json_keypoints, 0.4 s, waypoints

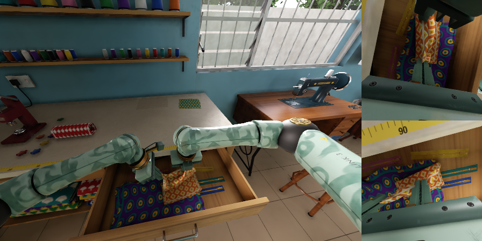R 521 -85 120, 18 -1 -98, 0 -100 1, 2. L 504 22 116, 1 -43 -91, -100 -1 0, 2. Base. Head -10 35. Camera 219 -15 587, 81 -14 -57, -17 -98 0
{"right": {"points": [499.3, -84.7, 238.2, 521.2, -74.3, 120.1, 521.2, -96.4, 120.2]}, "left": {"points": [503.1, 73.5, 224.7, 492.9, 22.3, 116.0, 514.6, 22.5, 116.1]}, "base": [0.0, 0.0, 0.000], "head": [-0.174, 0.612]}

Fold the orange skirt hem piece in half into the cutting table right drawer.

{"right": {"points": [534.1, -84.4, 266.9, 556.3, -73.8, 148.9, 556.3, -96.3, 149.1]}, "left": {"points": [541.7, 73.9, 251.7, 532.5, 22.8, 143.1, 552.5, 22.9, 143.2]}, "base": [-0.1, 0.0, 0.000], "head": [-0.176, 0.612]}
